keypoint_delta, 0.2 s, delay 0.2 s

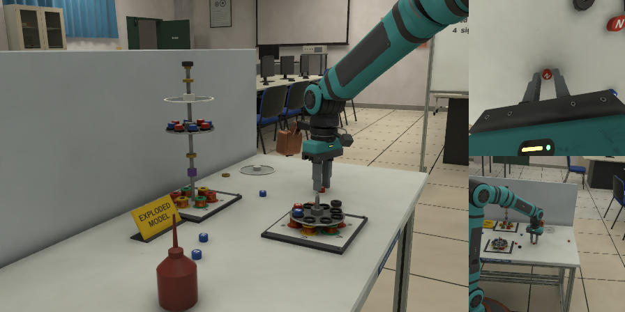R 221 339 1074, 0 100 0, -75 0 -66, 26. Camera 358, 0 23 97, 100 2 0

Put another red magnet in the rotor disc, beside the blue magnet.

R500502500490500492510500509
